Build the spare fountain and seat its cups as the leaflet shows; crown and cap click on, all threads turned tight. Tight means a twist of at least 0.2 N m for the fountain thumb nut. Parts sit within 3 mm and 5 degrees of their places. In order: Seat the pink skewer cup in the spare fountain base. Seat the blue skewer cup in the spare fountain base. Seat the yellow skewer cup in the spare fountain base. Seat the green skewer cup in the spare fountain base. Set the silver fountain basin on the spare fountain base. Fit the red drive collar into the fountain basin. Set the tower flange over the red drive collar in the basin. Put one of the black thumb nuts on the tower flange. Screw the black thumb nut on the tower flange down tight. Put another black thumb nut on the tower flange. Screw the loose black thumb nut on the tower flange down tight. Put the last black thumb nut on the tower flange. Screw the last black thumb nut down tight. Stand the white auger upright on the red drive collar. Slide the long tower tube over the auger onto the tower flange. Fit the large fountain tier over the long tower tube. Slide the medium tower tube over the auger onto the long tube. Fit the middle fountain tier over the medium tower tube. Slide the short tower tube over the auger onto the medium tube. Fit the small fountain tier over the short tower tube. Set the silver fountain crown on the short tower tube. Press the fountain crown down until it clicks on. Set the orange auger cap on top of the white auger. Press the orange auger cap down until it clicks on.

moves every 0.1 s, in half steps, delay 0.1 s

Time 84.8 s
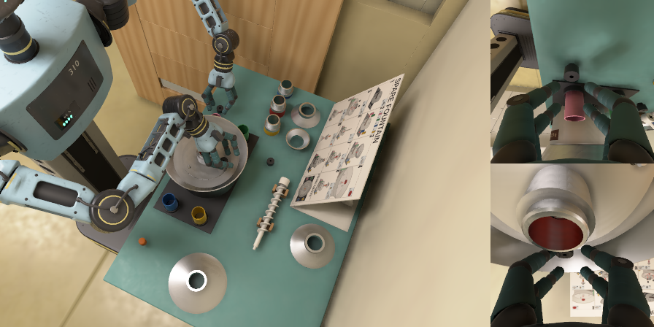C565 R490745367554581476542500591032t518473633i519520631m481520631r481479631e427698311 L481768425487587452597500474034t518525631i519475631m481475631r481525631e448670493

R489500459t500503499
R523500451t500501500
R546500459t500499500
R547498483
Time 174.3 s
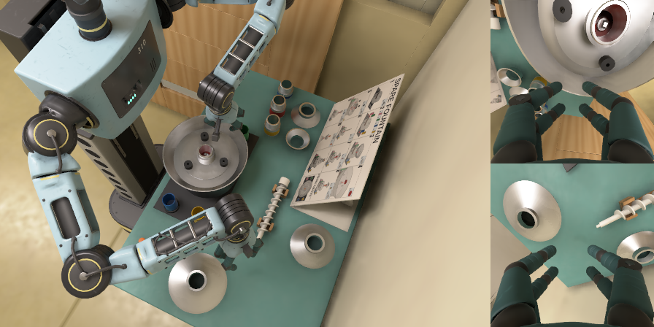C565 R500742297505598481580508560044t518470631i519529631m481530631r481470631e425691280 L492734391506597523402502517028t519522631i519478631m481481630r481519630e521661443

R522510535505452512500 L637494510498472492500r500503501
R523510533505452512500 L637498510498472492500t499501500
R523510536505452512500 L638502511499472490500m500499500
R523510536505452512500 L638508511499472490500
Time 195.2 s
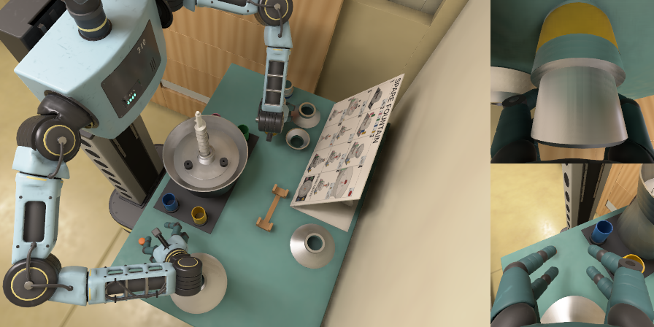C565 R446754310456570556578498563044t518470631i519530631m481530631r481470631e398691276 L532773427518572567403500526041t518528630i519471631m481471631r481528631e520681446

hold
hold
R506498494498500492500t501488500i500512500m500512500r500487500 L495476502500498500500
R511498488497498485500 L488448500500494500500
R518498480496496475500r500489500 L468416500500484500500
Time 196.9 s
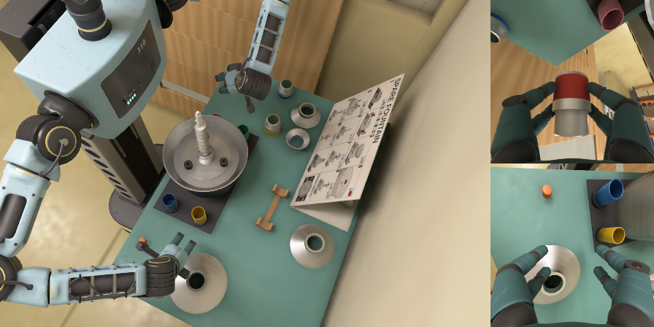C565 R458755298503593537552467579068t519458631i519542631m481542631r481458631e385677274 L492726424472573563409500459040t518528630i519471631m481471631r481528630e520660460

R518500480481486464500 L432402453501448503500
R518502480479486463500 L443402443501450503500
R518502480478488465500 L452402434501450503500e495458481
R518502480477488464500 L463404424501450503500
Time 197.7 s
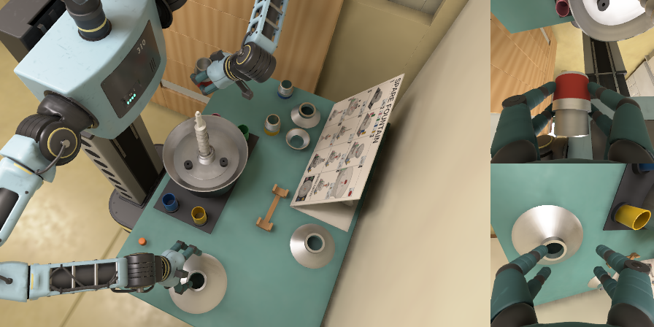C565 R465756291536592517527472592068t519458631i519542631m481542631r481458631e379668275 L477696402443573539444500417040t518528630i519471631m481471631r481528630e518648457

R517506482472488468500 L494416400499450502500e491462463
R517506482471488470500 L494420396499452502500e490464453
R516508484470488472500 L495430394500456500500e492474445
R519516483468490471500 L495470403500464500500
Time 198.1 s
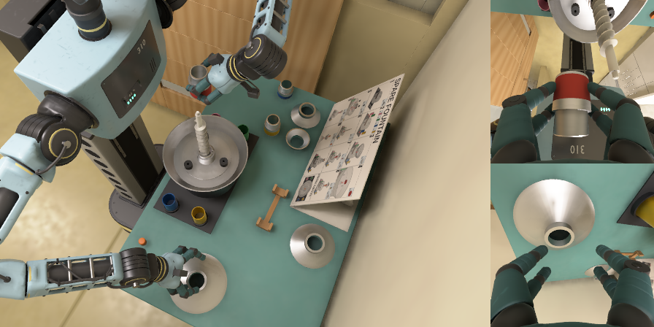C565 R469757287551586506516484597068t519458631i519542631m481542631r481458631e378666276 L476682385435572522468500405040t518528630i519471631m481471631r481528630e517642450

R519522483469490473500 L496516417499472502500
R516528488475492479500 L496548445499482502500
R510528494485494487500 L499556474
R504524500491496492500 L499546493
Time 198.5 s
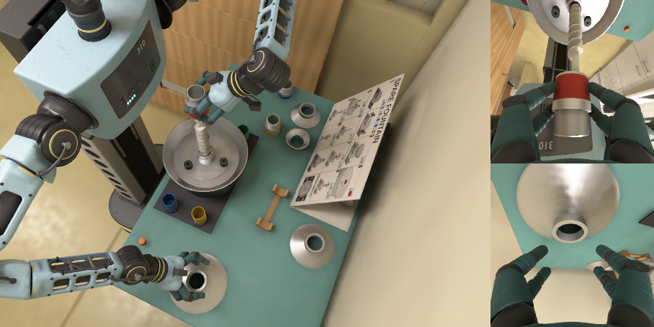C565 R472761284562578496510497600068t519458631i519542631m481542631r481458631e379669275 L475684372432572513482500402040t518528630i519471631m481471631r481528630e517642442

R502514501 L499530502
R499506502
hold
hold
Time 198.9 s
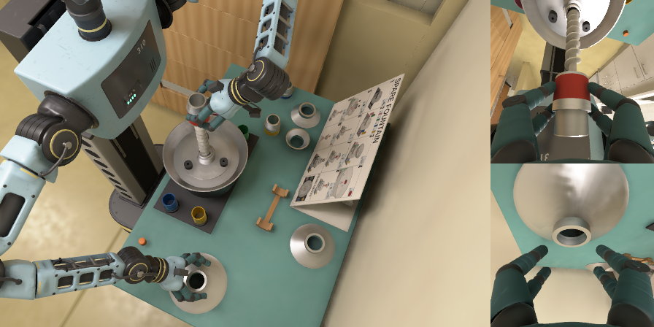C565 R473763284564577495508500600068t519458631i519542631m481542631r481458631e379672275 L475689371432572512483500401040t518528630i519471631m481471631r481528630e518645441

R499500502
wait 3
L496524503498500495500
L496552503498500492500
L496584503e506522490
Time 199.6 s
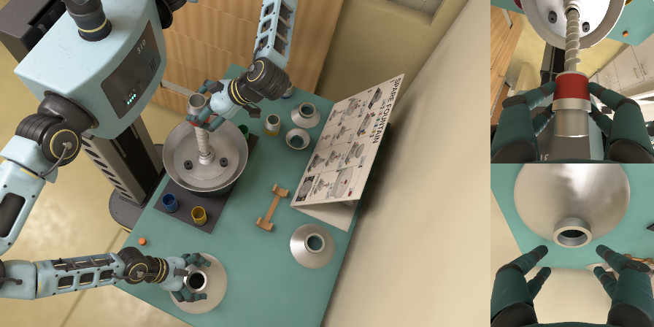C565 R473764283564577495508500600068t519458631i519542631m481542631r481458631e380672275 L475690371432573512483500401040t518528630i519471631m481471631r481528630e518645441

L499604502
L499618502
L501624503
L498624503
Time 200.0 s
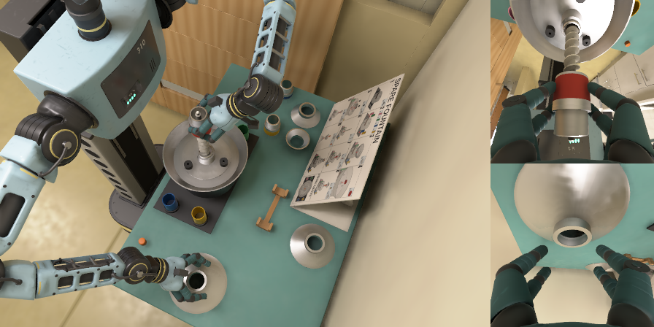C565 R473763283564577495508500600068t519458631i519542631m481542631r481458631e380672275 L475705371434574512483500401040t518528630i519471631m481471631r481528630e519650439

L498620503
L498600503
L498574503e501530487
L500546504
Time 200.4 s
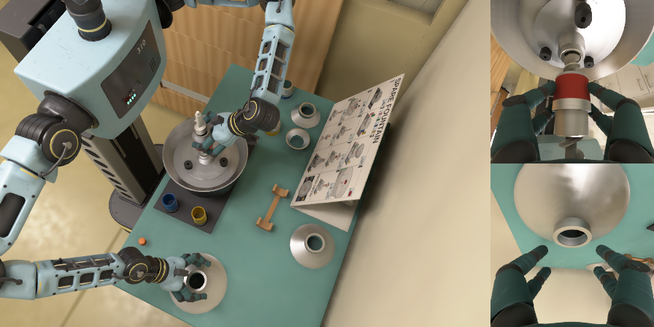C565 R473764283564577495508500600068t519458631i519542631m481542631r481458631e380672275 L475725371434574512483500401040t518528630i519471631m481471631r481528630e521660437

L500526504
L498512503
hold
L499500502
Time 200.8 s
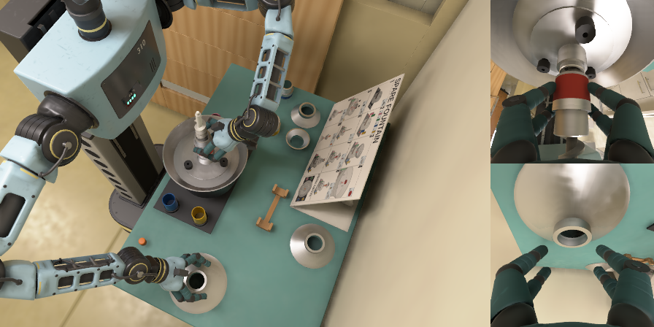C565 R473764283564577495508500600068t519458631i519542631m481542631r481458631e380672275 L475732371434574511483500401040t518528630i519471631m481471631r481528630e521662435

hold
hold
R498514503 L501506503501500498500
R495528504 L501512503
R495534504 L499520502t500481495i501533487m501532487r501470489
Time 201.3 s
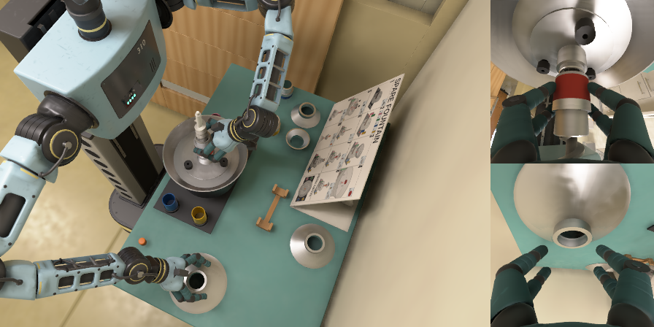C565 R473765283564577495508500600068t519458631i519542631m481542631r481458631e380672275 L475732371435575511483500401040t518528630i519471631m481471631r481528630e520662435

R495530504 L499524502
L498522503
R498508503 L498518503
L498512503
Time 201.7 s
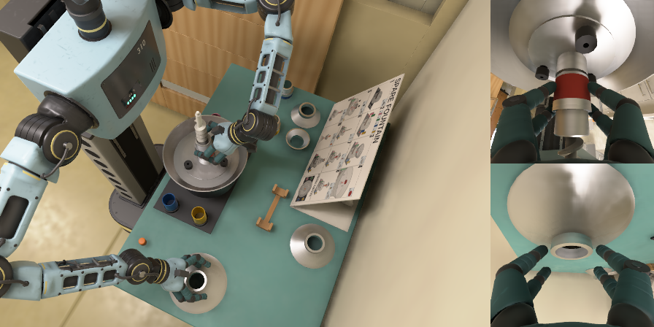C565 R472769284564577495508500600068t519458631i519542631m481542631r481458631e381676275 L475736371435575512483501401040t519528630i519471630m481472630r481528631e520664434

hold
hold
Rt500506500i500494500m500494500r500506500 Lt500485496i501525492m501525492r501476493
Rt500512500i500488500m500488500r500512500 Lt500495499i500509498m500509498r500492498
Rt500512500i500488500m500488500r500512500 Lt500501500i500499500m500499500r500501500
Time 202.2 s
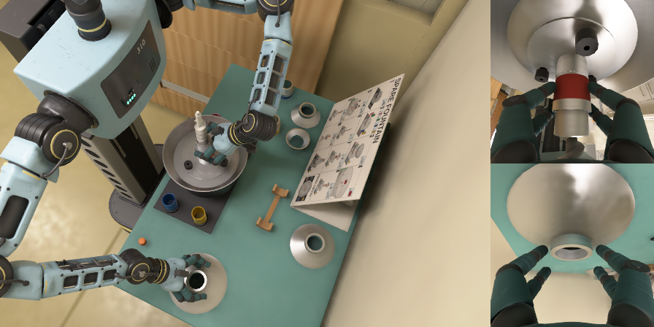C565 R472769284564577495508500600067t519459631i519541631m481541631r481459631e381676275 L475737371435575512483500401041t519528630i519471630m481472631r481528631e520665434

Rt500511500i500488500m500488500r500512500 Lt500503500i500497500m500497500r500503500
Rt500502499i500495499m500497499r500503499 Lt500505500i500495500m500495500r500505500
Rt500507498i500486497m500492498r500508498 Lt500509500i500492500m500492500r500509500
Rt500512497i500478495m500486496r500514496
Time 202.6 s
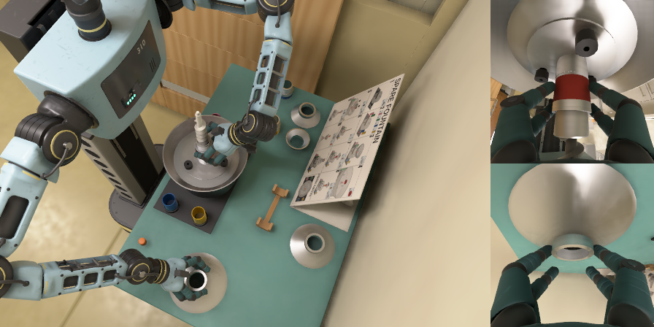C565 R472769284564577495508500600054t519466631i519536631m481528631r481471631e381676275 L475737371435575512483500401047t519531630i519468631m481468631r481531631e520665434

Ri500480496m500487497r500513497 Li500496500r500505500
Rt500517498i500476495m500487497r500513497 Lt500501500m500498500
Rt500517497 Lt500500501
hold
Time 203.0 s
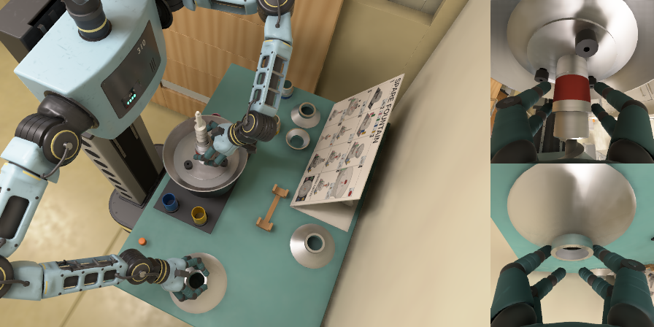C565 R472770284564577495508500600052t519466631i519534631m481516628r481484628e381676275 L475737371435575512483500401060t519538630i519462631m481462631r481538631e520665434

hold
hold
R500472504498498499500 L509494500
R505444507498494499500 L522490498
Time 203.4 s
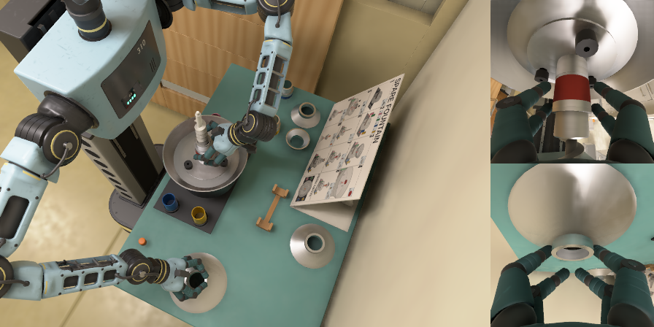C565 R472769284564577495508500600052t519467631i519535631m481512627r481488627e381676275 L475737371435575512483500401060t519538631i519462631m481462631r481538631e520665434

R515408518498488499500 L536484497
R525384533501480498500 L549480495
R535374545500470500500 L554476494
R539372549500462500500 L557474493
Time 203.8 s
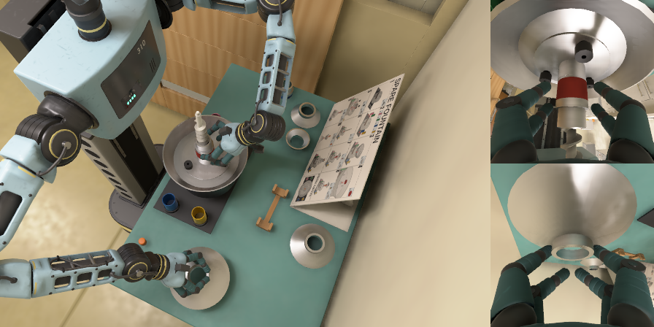C565 R475755286564577499501500600052t519467631i519535631m481511627r481488627e379669275 L481735370435575512483500401060t519538631i519462631m481462631r481538631e520664434

R543372554500456500500 L557474493
R545374555501452498500 L559476494
R547374559501450498500 L559480501
R549376560501450498500 L559486513500502500500
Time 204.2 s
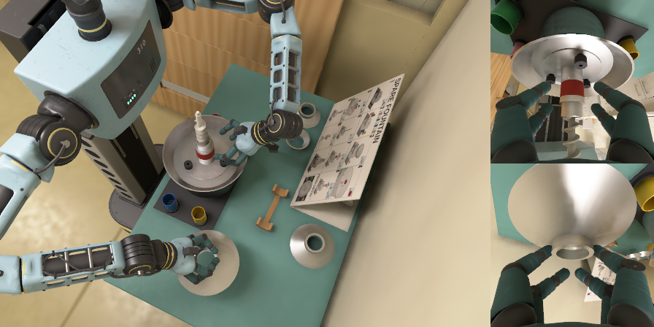C565 R482735295562577514478501598052t519467631i519535631m481511627r481488627e378663276 L491731368435575512483500401060t519538631i519462631m481462631r481538631e520663434

R548376561501450498500 L557496525
R548376561503452499500 L554502535t500499499i500502500m500502500r500498500
R548376561503452499500e576568483 L547510543500502500500t500499500i500500501m500500501r500500501e504500518
R547378563501452498500 L545512546500504500500
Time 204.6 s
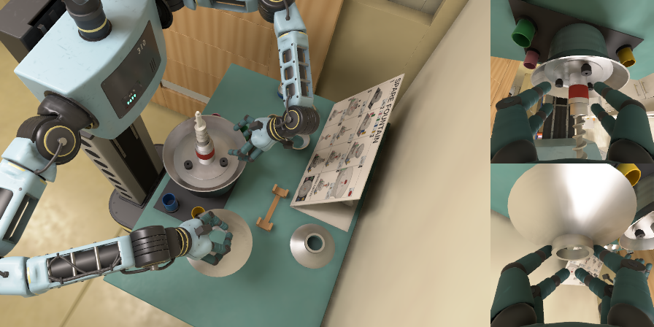C565 R490715304556577530452500588052t519467631i519535631m481511627r481488627e382668274 L500730372435575512482500402059t519538631i519463631m481462631r481537631e521664436

R546380565501452498500 L542514549r500501500
R541382569501452498500 L540516552502504501500
R537382573500452500500 L537518553
R530384581500452500500 L536520555
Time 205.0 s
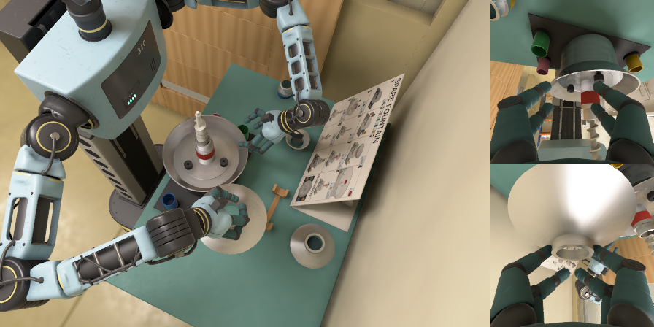C565 R497696315546576545431500572052t519467631i519535631m481511627r481488627e399679272 L507733379434574513480500402059t519537631i519462631m481462632r481538631e521664440

R522388588498452499500 L534520554499504502500
R512394594499454497500 L534520554
R498402602501454498500 L531522554
R483414608500454500500e597468532 L530522553500502500500
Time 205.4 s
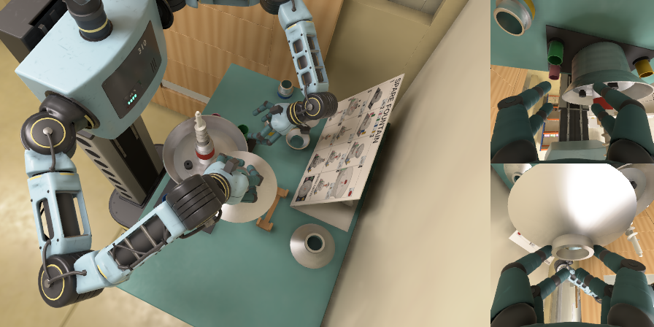C565 R501678329533577555414500551052t519467631i519535631m481511627r481488627e421679275 L514736388434574514479500402059t519537631i519462631m481462632r481538631e522666445

R464434613500452500500e583472533 L530524553500504500500
R447452615500452500500e566478530 L531524552
R431472615501452498500 L531526552502504501500
R421488612501454498500 L529526551
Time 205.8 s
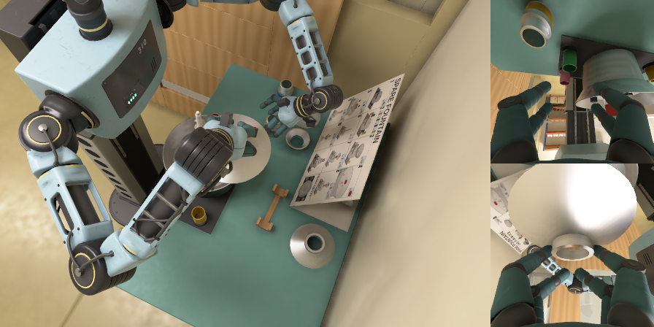C565 R495667347517577562403500526052t519467631i519535631m481511627r481488627e436675280 L519740396434573515477500403059t519537631i519462631m481462632r481538631e521667449

R413504610502456501500 L530528549502502501500
R411518609502460501500 L528532548500502500500
R419542599502466501500 L526536547500504500500
R430570584502472501500e511540518 L524540543500504500500
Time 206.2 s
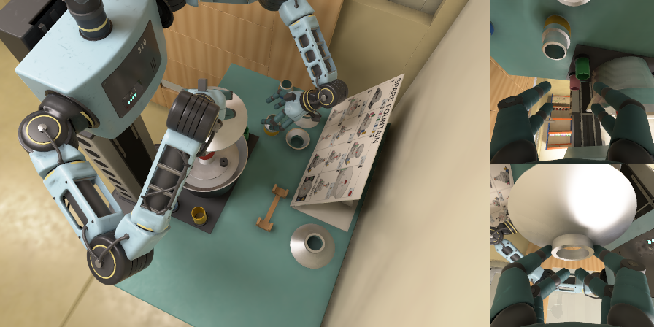C565 R481668366502577564400500502052t519467631i519535631m481511627r481488627e443675284 L524745404433573516476500403059t519537631i519462631m481462632r481538631e521670451

R453602554502480501500e486556504 L519546536
R474622526 L515550527500502500500
R489614508 L509546517
R493588501 L503534506
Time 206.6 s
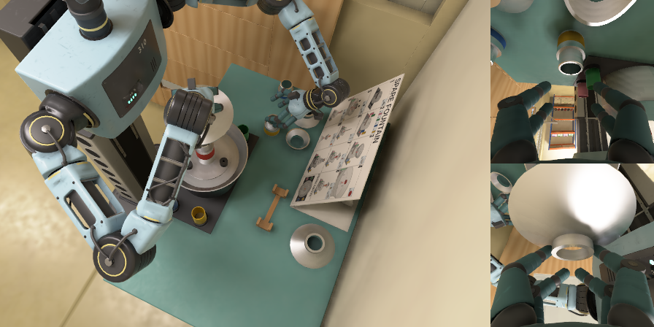C565 R474685375494576564400500491052t519467631i519535631m481511627r481488627e443683286 L528753410433572517475500403059t519537631i519462631m481462632r481538631e521674451

R496556500 L499522502
R496530500 L497512501
R497514501
hold
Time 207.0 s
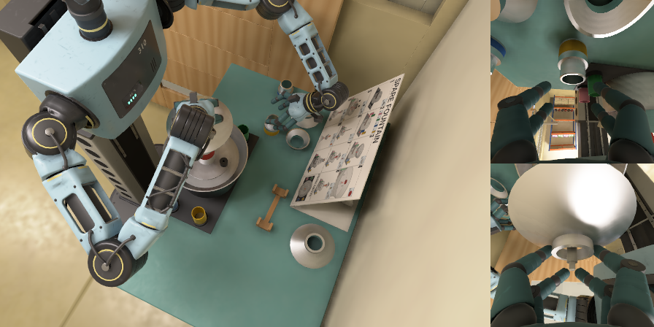C565 R474694375494576565400500491052t519467631i519535631m481511627r481488627e438689285 L528757411433572518475500403059t519537631i519462631m481462632r481538631e521677450

hold
hold
hold
hold
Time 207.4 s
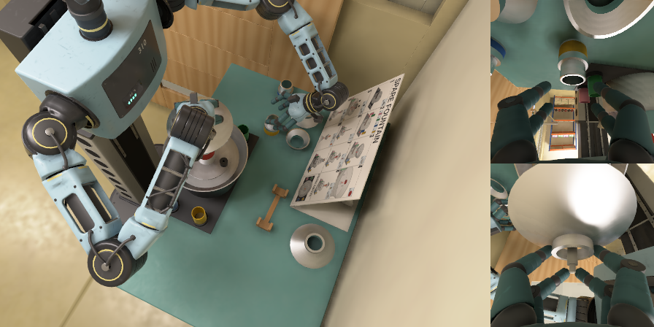C565 R474695375494576564400500491052t519467631i519535631m481511627r481488627e438690285 L528757411433572518475500403059t519537631i519462631m481462632r481538631e521677450

R496498500
R497498498
hold
R497498498
hold
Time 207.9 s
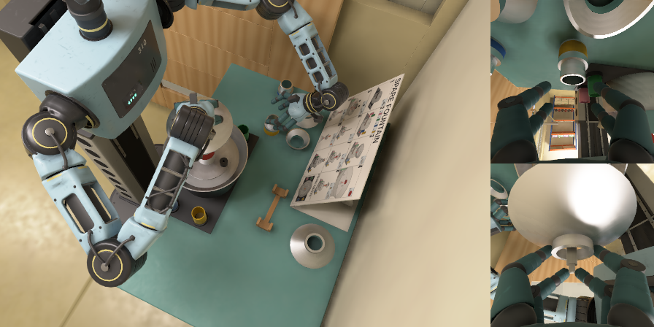C565 R474694374494576564400500491052t519467631i519535631m481511627r481488627e438690285 L528757411433572518475500403059t519537631i519462631m481462632r481538631e521677450

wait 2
R498524499
R501552498
R501584498499500502500
R499600497
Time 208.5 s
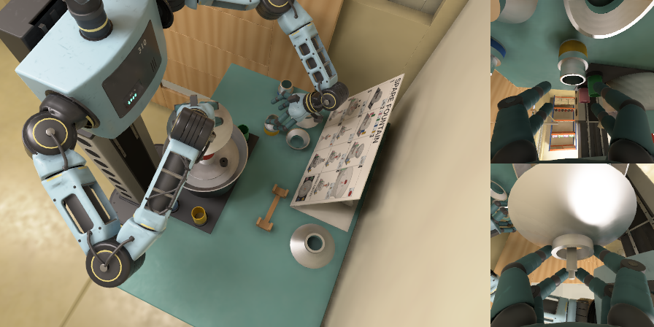C565 R474698374494576564400500491052t519467631i519535631m481511627r481488627e436691285 L528757411433572518475500403059t519537631i519462631m481462632r481538631e521677450

R497594498
R496572500
R496546500
R497526501
